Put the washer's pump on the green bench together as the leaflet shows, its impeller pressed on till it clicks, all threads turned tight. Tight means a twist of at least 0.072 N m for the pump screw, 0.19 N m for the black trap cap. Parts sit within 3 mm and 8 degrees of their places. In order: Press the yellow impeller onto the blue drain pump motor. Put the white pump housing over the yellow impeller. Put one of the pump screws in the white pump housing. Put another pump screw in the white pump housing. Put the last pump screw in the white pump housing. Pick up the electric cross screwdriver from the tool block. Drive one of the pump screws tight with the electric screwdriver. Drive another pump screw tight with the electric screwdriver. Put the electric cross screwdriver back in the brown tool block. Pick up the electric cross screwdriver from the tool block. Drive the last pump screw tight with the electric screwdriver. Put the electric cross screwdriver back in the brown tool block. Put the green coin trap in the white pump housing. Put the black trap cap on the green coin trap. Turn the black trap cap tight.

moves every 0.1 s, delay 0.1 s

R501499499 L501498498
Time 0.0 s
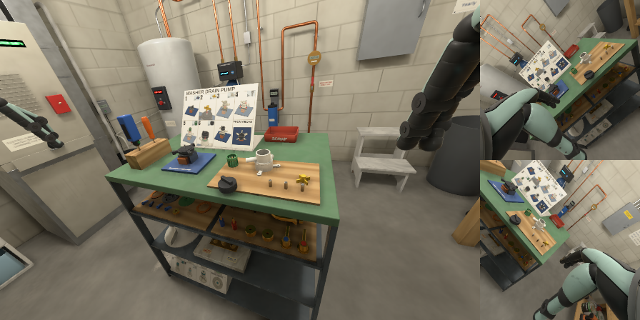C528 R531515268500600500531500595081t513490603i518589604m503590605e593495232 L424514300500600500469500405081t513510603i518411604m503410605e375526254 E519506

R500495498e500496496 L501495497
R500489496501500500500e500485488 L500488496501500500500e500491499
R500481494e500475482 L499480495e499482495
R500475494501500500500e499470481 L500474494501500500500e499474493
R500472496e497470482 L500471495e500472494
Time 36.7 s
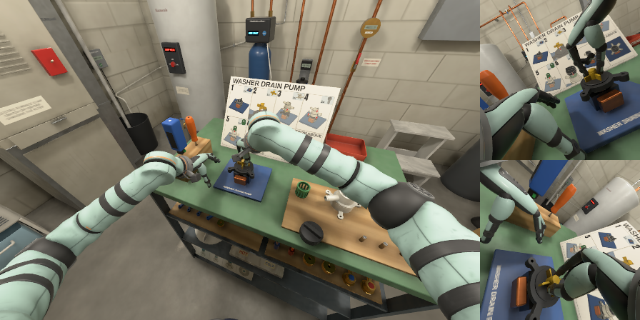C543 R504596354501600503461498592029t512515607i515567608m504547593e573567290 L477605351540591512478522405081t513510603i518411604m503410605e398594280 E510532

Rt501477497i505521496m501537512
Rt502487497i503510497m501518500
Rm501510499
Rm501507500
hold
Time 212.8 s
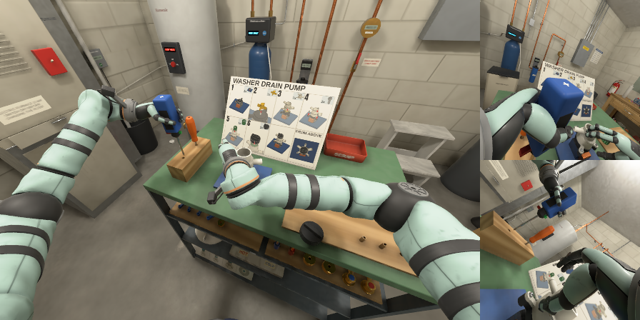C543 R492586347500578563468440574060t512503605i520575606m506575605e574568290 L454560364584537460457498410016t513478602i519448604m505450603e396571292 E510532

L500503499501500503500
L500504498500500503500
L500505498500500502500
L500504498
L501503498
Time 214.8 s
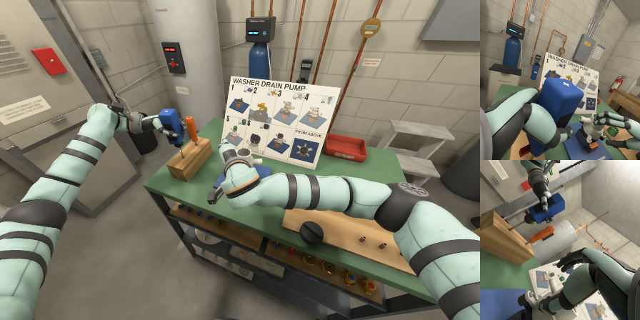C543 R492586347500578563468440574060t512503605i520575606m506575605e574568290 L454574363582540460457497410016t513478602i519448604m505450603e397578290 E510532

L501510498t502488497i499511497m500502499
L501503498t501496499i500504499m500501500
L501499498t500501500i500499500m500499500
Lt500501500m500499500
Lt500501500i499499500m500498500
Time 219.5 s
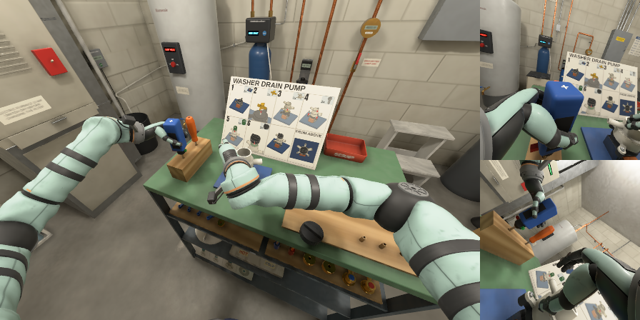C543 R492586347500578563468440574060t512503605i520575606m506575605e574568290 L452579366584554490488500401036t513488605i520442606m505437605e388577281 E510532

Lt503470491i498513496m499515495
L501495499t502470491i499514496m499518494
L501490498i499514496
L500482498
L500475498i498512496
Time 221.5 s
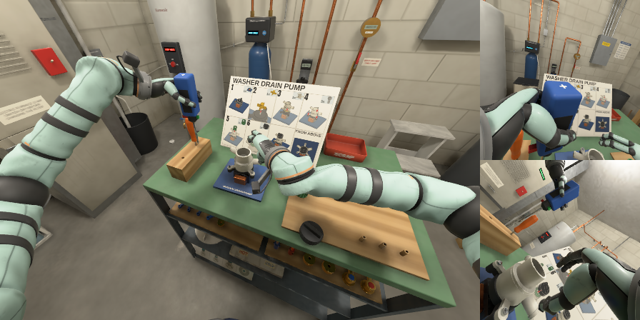C543 R518581353487577562467437571060t512503605i520575606m506575605e601561281 L476544365582554481477500403030t513484604i519445604m505439605e398559297 E510532

R526508540501495505500e507500495 L551493497501505499500
R513515543501495505500 L551501498501506499500
R503520542500496504500 L550509498500506499500
R498518533501497503500 L547518498500505499500
R496512523501497503500 L542524497500505499500
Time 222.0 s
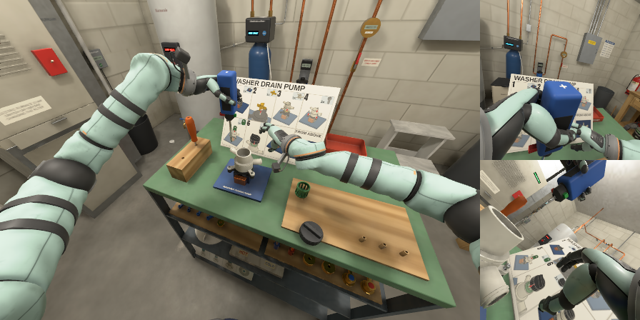C543 R524590375476575561466435568060t512503605i520575606m506575605e597565282 L504548364580552472467500406029t513484604i519445604m505439605e416561307 E510532

R497506511 L529524496501504499500
L517521497
R499498498 L507511498
L501502498500500500500
L500499498
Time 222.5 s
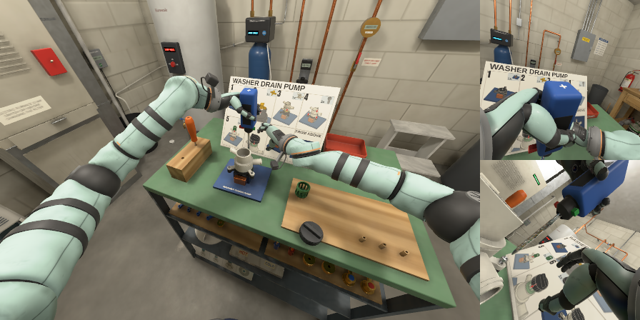C543 R523592379473575561466434567060t512503605i520575606m506575605e594566283 L513557364580552469463501407029t513484604i519445604m505439605e421567308 E510532

hold
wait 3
L499498499
R500498498
hold
R500498498
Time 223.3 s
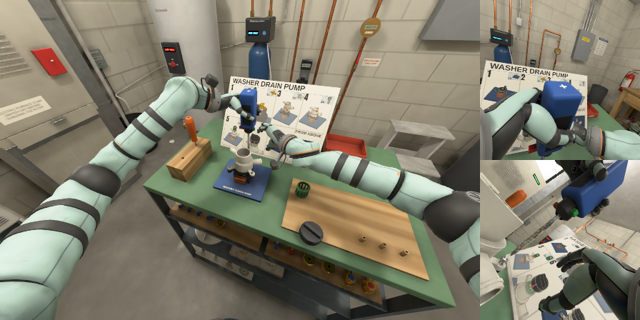C543 R523592378473575561466434567060t512503605i520575606m506575605e594566283 L513558364580552469463501407029t513484604i519445604m505439605e421567308 E510532

hold
L500498498t501471491i499511497
L500499497
L500501497
L499501498
L500501499
L500501499
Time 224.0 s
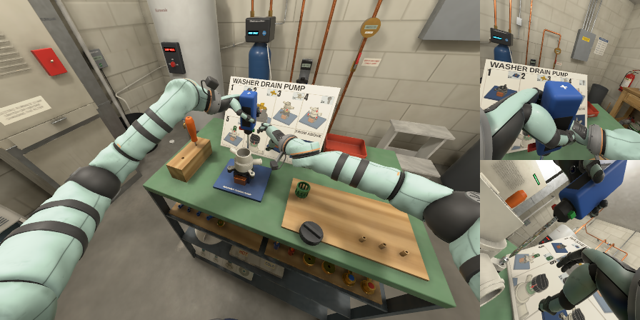C543 R523592378473575561466434567060t512503605i520575606m506575605e594566283 L513559363580552469463501407029t511484604i519445604m505439605e421568307 E510532

L500502498
L500502498
L500501498
L500501498
hold
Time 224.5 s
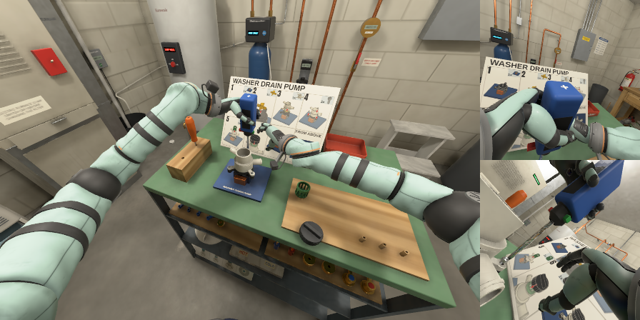C543 R523592379473575561466434567060t512503605i520575606m506575605e594566283 L513561363580552469463501407029t511484604i519445604m505439605e421569307 E510532

L500501499
Lt504471491
hold
R500498499
L500501499
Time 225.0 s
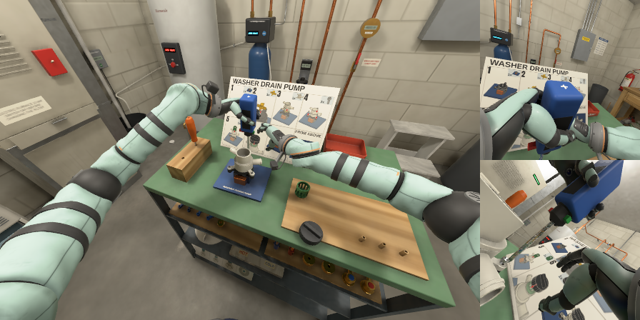C543 R523592379473575561467434567060t512503605i520575606m506575605e594567283 L513561364580551469463502407029t512484604i519445604m505439606e421570307 E510532

hold
hold
hold
hold
L499501499
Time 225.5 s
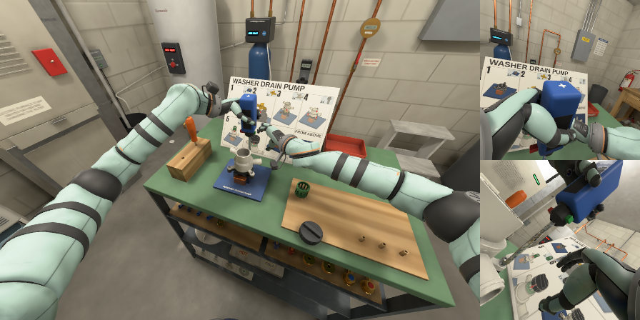C543 R523592379473575561466434567060t512503605i520575606m506575605e594566284 L513561364580551469463502407029t514484604i519445604m505439606e421570307 E510532

hold
hold
hold
hold
Lt499471491
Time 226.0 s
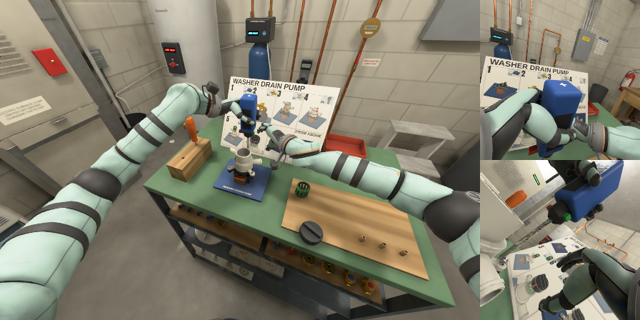C543 R523592379473575561466434567060t512503605i520575606m506575605e594566283 L513561364580552469463501407029t514484604i519445604m505440605e421570307 E510532

hold
hold
L500500499
hold
hold
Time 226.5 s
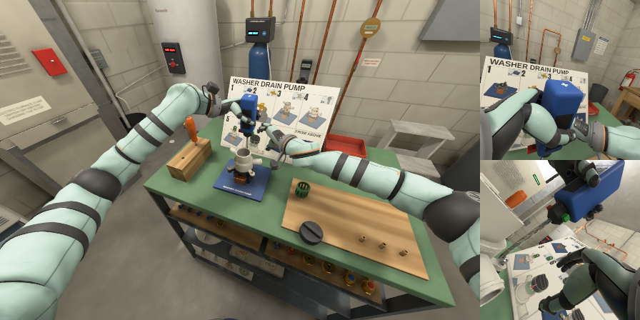C543 R523592379473575561466434567060t512503605i520575606m506575605e594566283 L513561364580552469463501407029t513484604i519445604m505440605e421570307 E510532

hold
hold
hold
hold
hold
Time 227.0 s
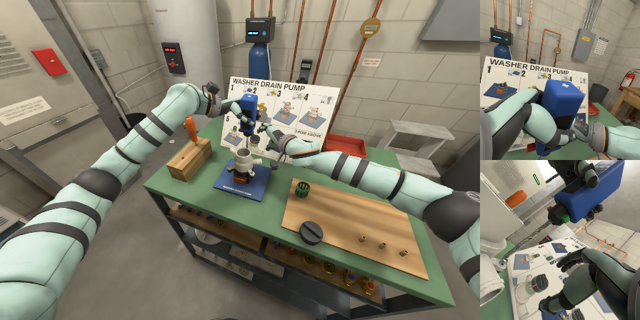C543 R523592379473575561466434567060t512503605i520575606m506575605e594566283 L513561364580552469463501407029t512484604i519445604m505439605e421570307 E510532

hold
hold
hold
hold
hold
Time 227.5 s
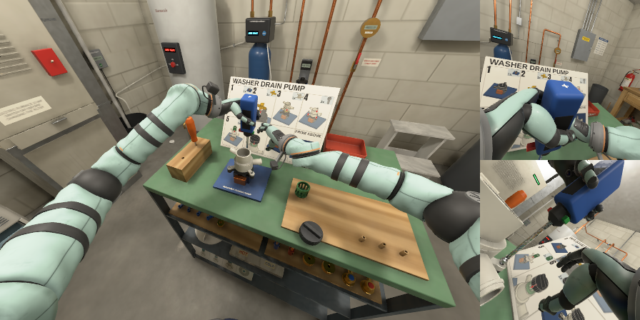C543 R523592379473575561466434567060t512503605i520575606m506575605e594566283 L513562364580552469463501407029t511484604i519445604m505439605e421570307 E510532

hold
L500498497
L500499498
hold
hold
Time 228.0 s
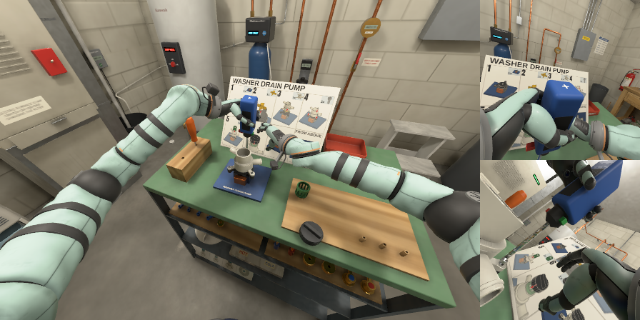C543 R523592378473575561466434567060t512503605i520575606m506575605e594566283 L513562363580552469463501407029t511483604i519445604m505439605e421570307 E510532

L500498498
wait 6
Lt504472491
hold
hold
hold
hold
L501499498
hold
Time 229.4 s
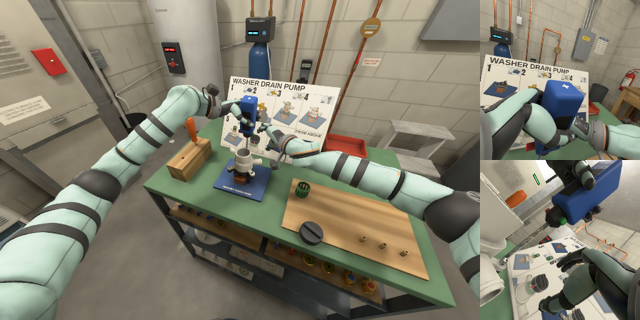C543 R523592378473575561466434567060t512503605i520575606m506575605e594566283 L513562363580552469463501407029t511483604i519445604m505439605e421570307 E510532

L500498499
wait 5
L500498498
hold
hold
Lt505472491
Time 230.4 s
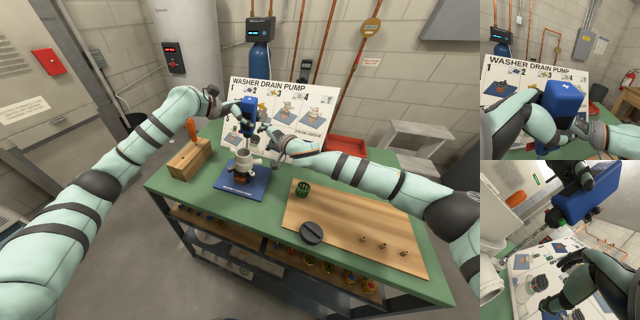C543 R523592378473575561466434567060t512503605i520575606m506575605e594566283 L513563363580552469463501407029t511483604i519445604m505439605e421570307 E510532

hold
hold
hold
L500494498
L500490498
L501489498
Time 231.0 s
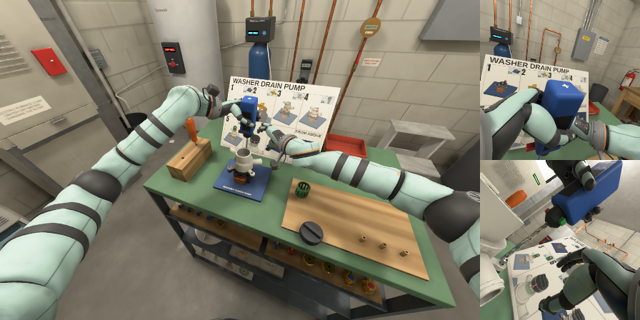C543 R523592378473575561466434567060t512503605i520575606m506575605e594566283 L513562363580552469463501407029t512483604i519445604m505439605e421569307 E510532

L501489498
L500490498
L500492499
hold
L500497498
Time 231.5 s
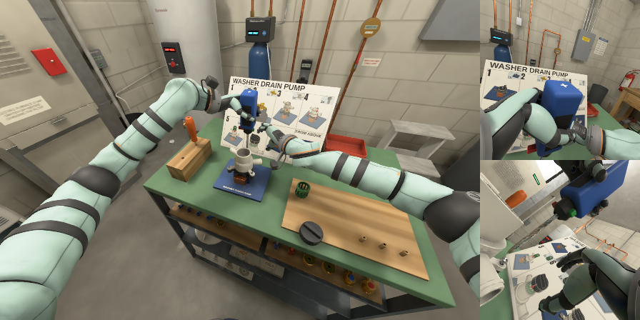C543 R523592378473575561466434567060t512503605i520575606m506575605e594566283 L513558363580552469463501407029t513483604i519445604m505440605e421567308 E510532

hold
hold
L500499499500500499500
L499500500500500497500
L499500499
L500499498t502472491i500511497
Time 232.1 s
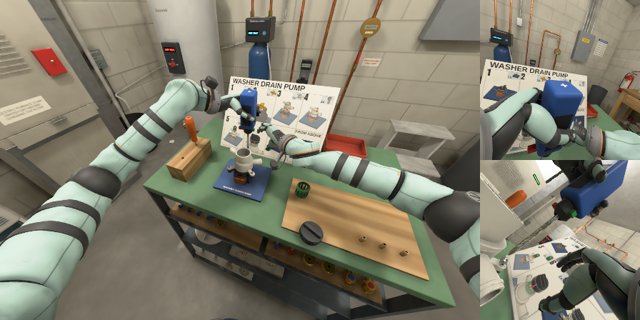C543 R523592378473575561466434567060t512503605i520575606m506575605e594566283 L513558364581549469463502407029t513483604i519445604m505440605e421569307 E510532

hold
hold
L500500498
L500501498
L501501498
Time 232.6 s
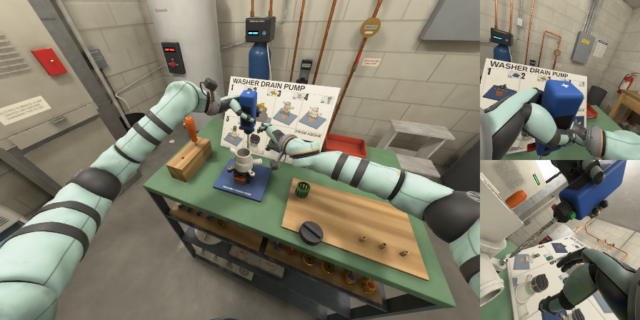C543 R523592378473575561466434567060t512503605i520575606m506575605e594566283 L513559364581549469463502407029t513483604i520445604m505439605e421570307 E510532

L500501498
hold
hold
hold
L501498498
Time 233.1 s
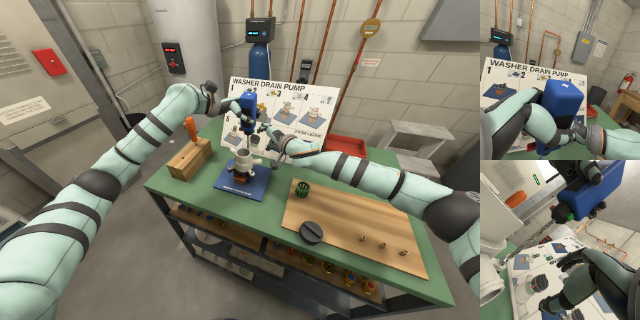C543 R523592379473575561466434567060t512503605i520575606m506575605e594566283 L513560364581549469463502407029t513483604i521445604m505439605e421570307 E510532

L500496497
L500496497
L500496497
hold
hold
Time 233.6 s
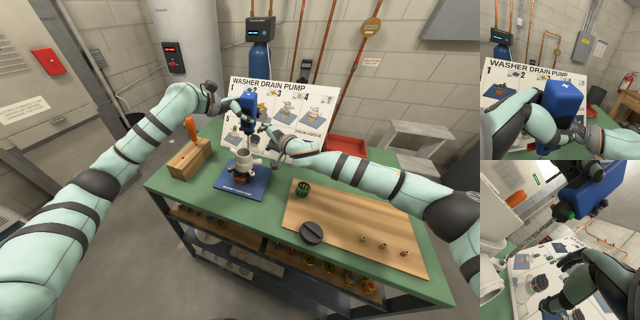C543 R523592378473575561466434567060t512503605i520575606m506575605e594566283 L513559363581549469463502407029t513483604i521445604m505439605e420570307 E510532

hold
hold
L501499498
hold
L500500498
L500501498
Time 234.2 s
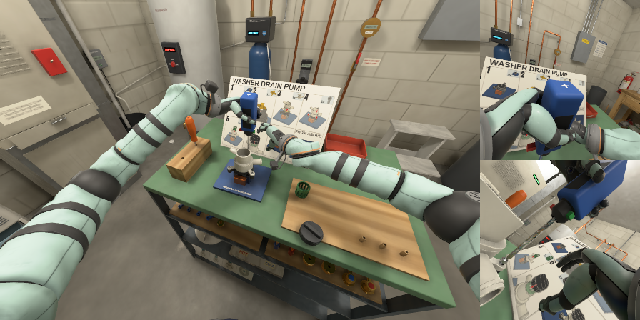C543 R523592378473575561466434567060t512503605i520575606m506575605e594566283 L513560363581549469463502407029t513483604i521445604m505439605e420570307 E510532

hold
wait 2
L500500499
L500501499
L500502499
L500503499
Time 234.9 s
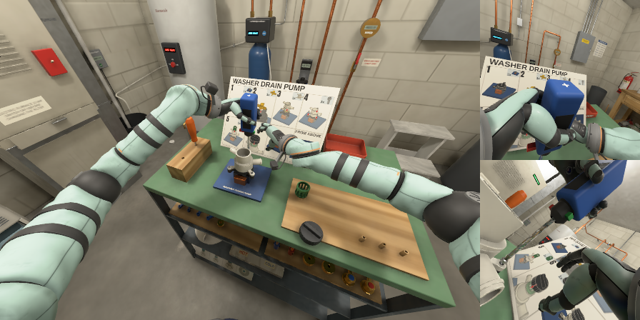C543 R523592379473575561466434567060t512503605i520575606m506575605e594566284 L513560363581549469463502407029t513483604i521445604m505439605e420571307 E510532

L500503499
hold
hold
hold
hold
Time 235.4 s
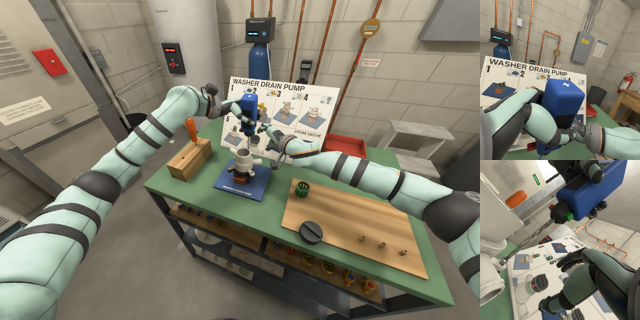C543 R523592379473575561467434567060t512503605i520575606m506575605e594567284 L513561363581549469463502407029t514483604i521445604m506439605e420571307 E510532

hold
hold
L500503499
hold
hold
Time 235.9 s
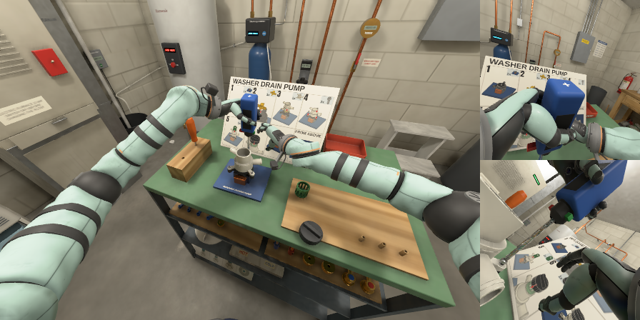C543 R523592379473575561466434567060t512503605i520575606m506575605e594567284 L513561363581549469463502407029t514483604i521445604m506439605e420571307 E510532

hold
hold
hold
hold
Lt500472491
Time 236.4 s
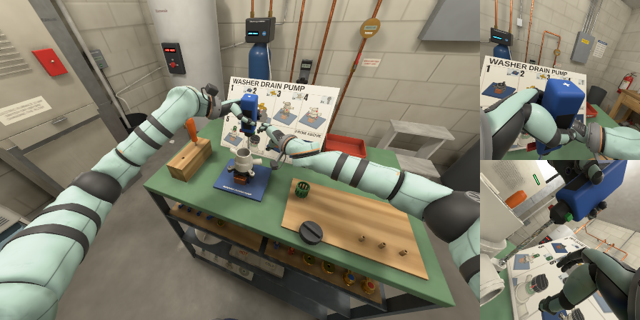C543 R523592379473575561467434567060t512503605i520575606m506575605e594567284 L513561363581549469463502407029t514483604i521445604m506439605e420571307 E510532

hold
hold
hold
hold
hold
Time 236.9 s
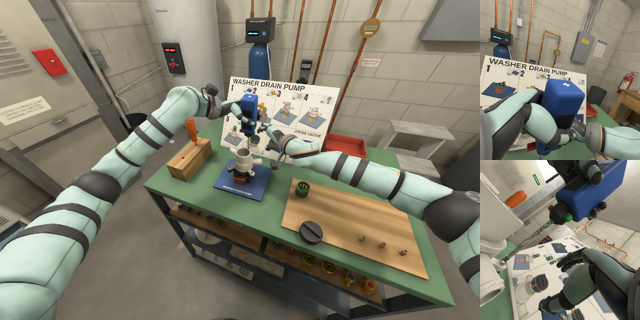C543 R523592379473575561466434567060t512503605i520575606m506575605e594566284 L513561363581549469463502407029t514483604i521445604m506439605e420571307 E510532

hold
hold
hold
hold
hold
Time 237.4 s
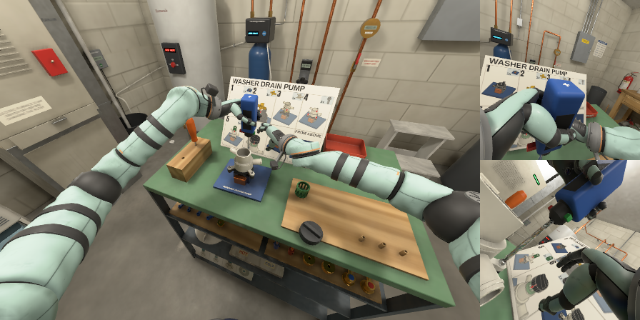C543 R523592379473575561466434567060t512503605i520575606m506575605e594566284 L513561363581549469463502407029t514483604i521445604m506439605e420571307 E510532

hold
hold
hold
hold
hold
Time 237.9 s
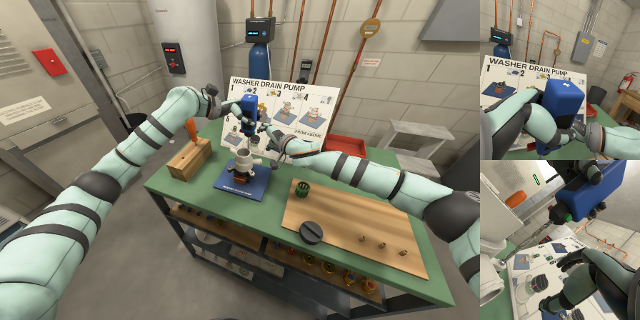C543 R523592379473575561466434567060t512503605i520575606m506575605e594566284 L513561363581549469463502407029t514483604i521445604m506439605e420571307 E510532

hold
hold
hold
hold
hold
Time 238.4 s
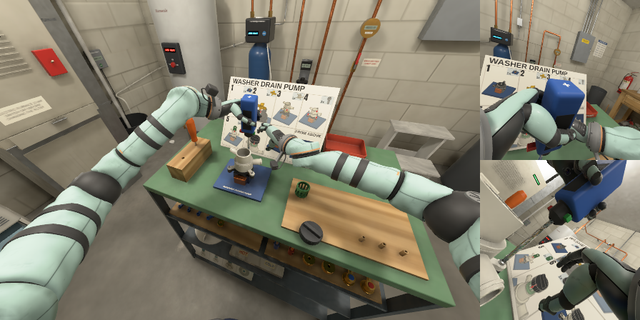C543 R523592379473575561466434567060t512503605i520575606m506575605e594566284 L513561363581549469463502407029t513483604i521445604m506439605e420571307 E510532

L500501499
hold
hold
hold
L500501499
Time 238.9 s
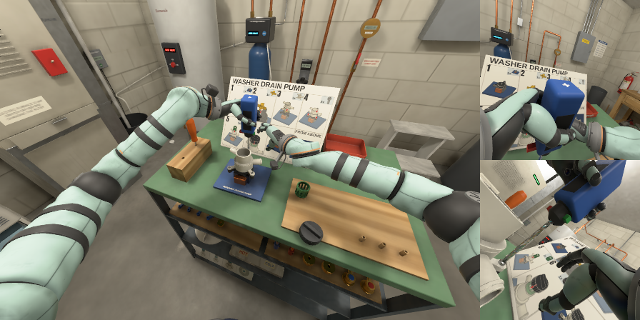C543 R523592379474575561466434567060t512503605i520575606m506575605e594566284 L513561363582549469464502407028t514483604i521445604m505440605e420571307 E510532

hold
Lt499475492i498512497m500511496
hold
hold
hold
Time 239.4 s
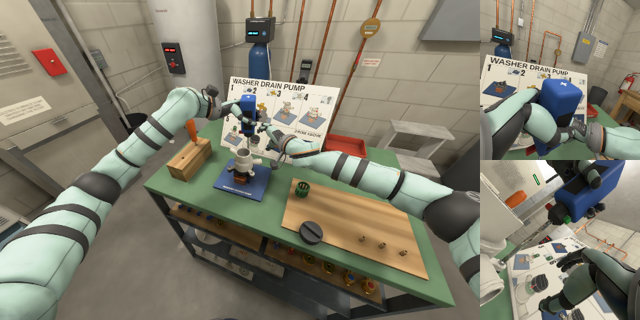C543 R523592379473575561466434567060t512503605i520575606m506575605e594566284 L513562363582549470464502407022t515479604i520445604m506444604e420571307 E510532

hold
hold
hold
Lt498477492i498514497m499508497
L500501499
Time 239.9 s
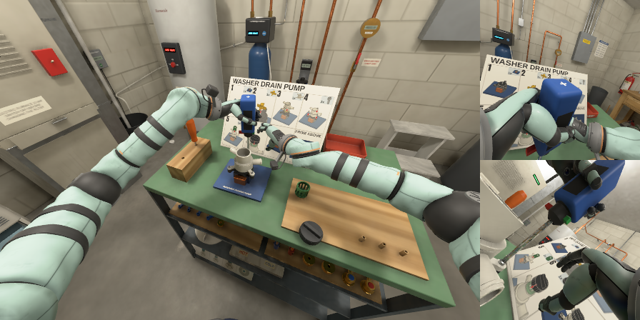C543 R523592379473575561466434567060t512503605i520575606m506575605e594566284 L513562363582549470464502407022t515479603i520444604m506445604e420571307 E510532

hold
hold
hold
L500501498t497478492i498515495
hold
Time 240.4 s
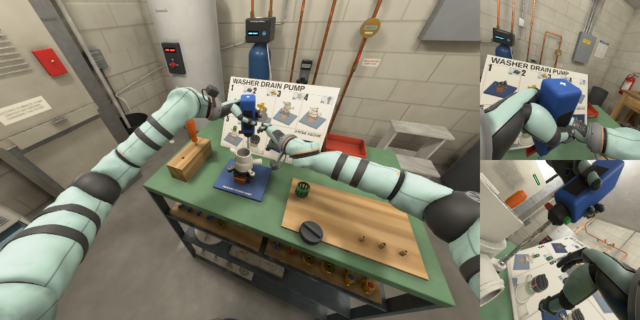C543 R523592379473575561466434567060t512503605i520575606m506575605e594566284 L513562363582549470465502406021t515478603i520444605m506446603e420571307 E510532

hold
hold
hold
L500501498500501501500
L500499499500496501500e501503500
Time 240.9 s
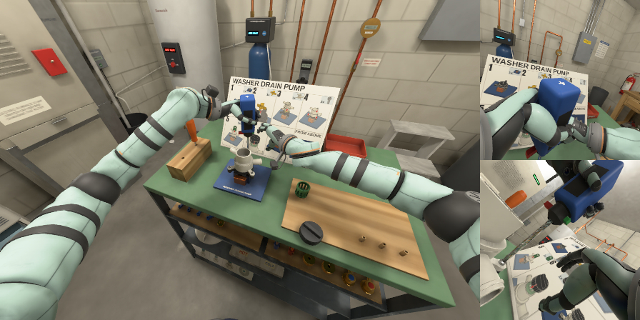C543 R523592379473575561466434567060t512503605i520575606m506575605e594566283 L513562363582549471465502406018t515476603i520446603m505447603e420571306 E510532

L501497499500491501500e498501499
L501495499500493501500
L500492499
L499488499t497479493i498512498m500505499
L499486498
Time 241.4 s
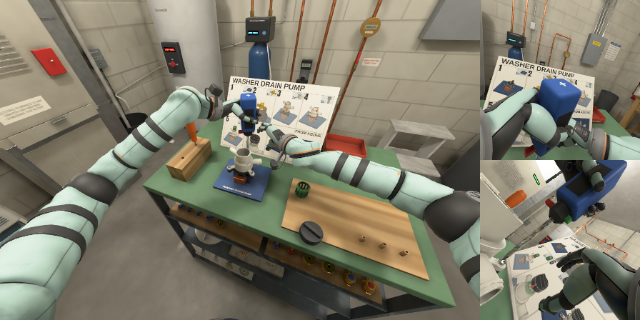C543 R523592378473575561466434567060t512503605i520575606m506575605e594566283 L513560363585549479475501403017t510477602i520446603m505447603e419570306 E510532

L500489498
L500495498t504480493i497514495
hold
hold
R507499487495501498500t500501500i500499500m500497500 L497485498
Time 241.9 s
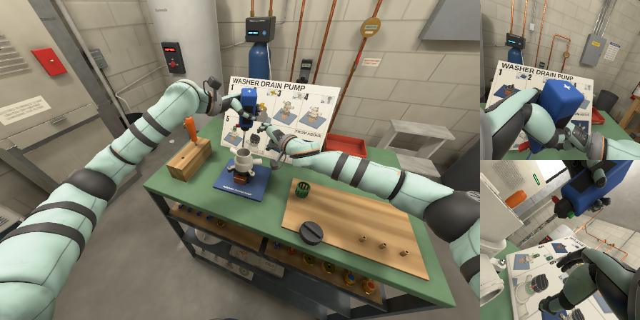C543 R523592378473575561466434567060t512503605i520575606m506575605e594566283 L513557363584549479475501403017t508476602i519446604m506447603e419569306 E510532

R515501475490501496500t500504500i500497500m500495500 L491473498500501500500t505480493i499513497
R521502467486501495500e522463493 L476472498500503499500
R523504463483501494500i500497500e521456491 L460478498499505498500
R524505462482501493500t501500500i500501500e517456489 L451487499498506497500t506480493i498514496
R524504462482502492500t500502500i500499500m500498500 L448494500497506497500
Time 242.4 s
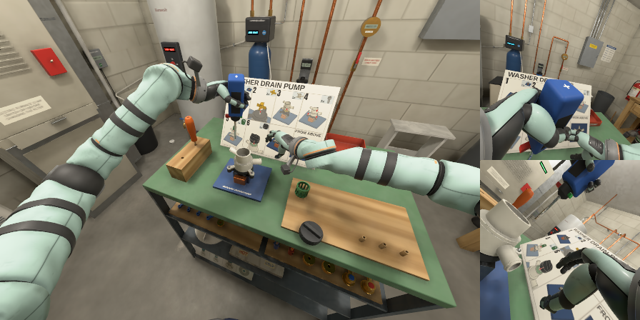C543 R533594363481588543463453580052t512506605i520572606m506571606e606548278 L500546363584547474470501405017t509476602i520445604m506447603e410564304 E510532

R524504462482502492500t500499500i500501500m500499500 L447499500497505498500
R524506461481501493500t500502500i500499500m500499500 L448504499498506498500
R525505461481501493500t500501500m500501500 L449508499498506498500
R524506463482501493500t500502500m500499500 L450511500497506497500
R519508470486501494500t500502500 L451515499497506497500
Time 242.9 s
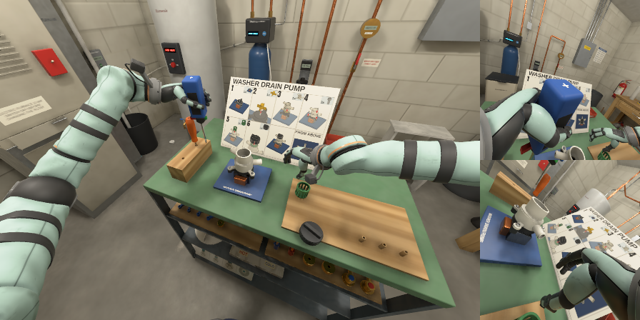C543 R547598342495599512462487592051t513507605i520572606m505570606e613532270 L471549363583541463460498408017t511476602i520446604m506447603e400567297 E510532

R513508478490501496500t500502500 L455519499498506498500
R507504488494501498500t500500499i500499500m500501500 L467519499499504499500t506480493
R503501495t500499500 L481517499499502500500
Rt500499500 L492510499
L499501498
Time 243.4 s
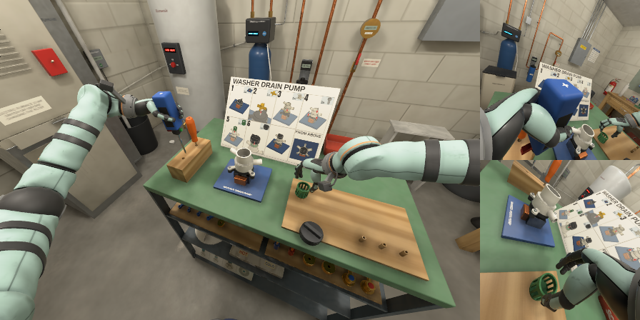C543 R552602334499600500463500593050t513508604i520571606m505570606e614530268 L453559364582536456454497411017t512476602i520446604m506447603e397570294 E510532

hold
hold
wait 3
R501499499
hold
hold
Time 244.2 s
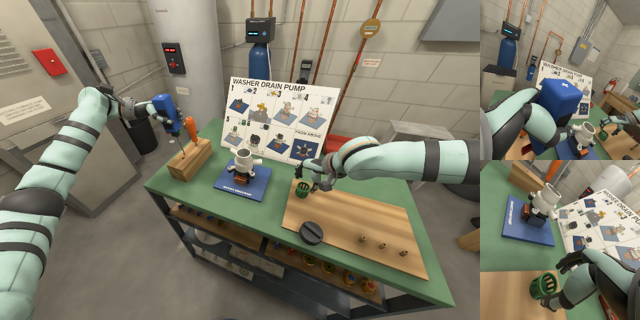C543 R552602334499600500463500593050t513508605i520571606m505570606e614530268 L453559364582537456454497411017t512476602i520446604m506447603e397570294 E510532

L500501499501501504500
L499503499502501506500i497515495m499504499
L500503499501500504500
L501502498
hold
